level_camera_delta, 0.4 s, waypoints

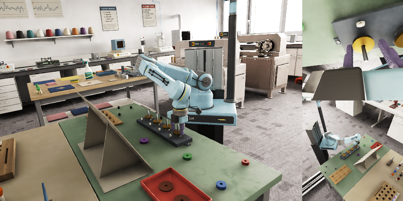R 105 431 882, 0 100 0, -52 0 85, 56. Base. Camera 481, -2 29 96, 100 8 0

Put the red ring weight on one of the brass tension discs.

R504456496500500500480
